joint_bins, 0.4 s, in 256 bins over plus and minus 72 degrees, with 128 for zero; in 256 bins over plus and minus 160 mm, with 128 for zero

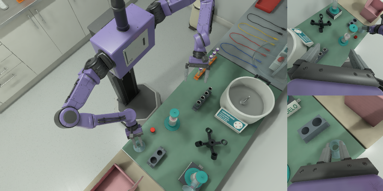R joints 121 70 17 132 -2 77 99, 427 -371 49, 56 -35 -75, -53 -85 1, 27. L joints 122 56 67 123 87 49 -4, 485 71 296, 36 -56 -75, -84 -55 0, 94. Torso joints 828. Base. Camera 645 -454 1202, -32 28 -91, 76 65 -7

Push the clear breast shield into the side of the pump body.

143 136 123 135 135 131 117 63 130 135 132 132 139 133 112 255 128 128 128 128
